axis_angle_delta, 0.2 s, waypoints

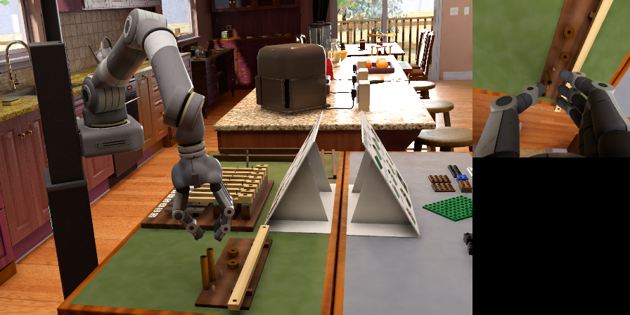R 167 -694 140, 11 -3 -99, 94 -31 11, 24, tips 0 -24 176, 30 23 179, 0 23 179, -30 22 178. Base. Camera -164 -1785 627, 34 90 -27, 93 -37 -6

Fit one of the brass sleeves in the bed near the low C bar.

position: -0.1 -0.1 -0.9; rotation: 0.09 0.42 0.90 0.2; gripper: 2.1; thumb: 0.0 0.1 -0.1; index: 0.0 -0.2 -0.1; middle: 0.0 -0.2 -0.1; ring: 0.0 -0.1 0.0
base: 0.0 0.0 0.0
